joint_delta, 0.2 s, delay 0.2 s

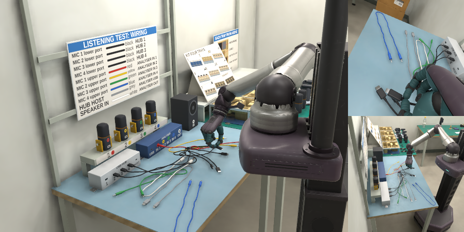R joints 107 82 61 98 -41 59 -85, 285 -275 82, -13 11 -99, 61 79 1, 0, tips 18 37 107, 19 52 108, 7 45 63, -10 43 56, -22 42 51. Torso joints 776. Base. Camera 72 1037 729, 26 -90 -35, -96 -27 -4

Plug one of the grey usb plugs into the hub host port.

R449499396457488578251500t502516490i503485489m500499501r500500500l500500500 B500500500
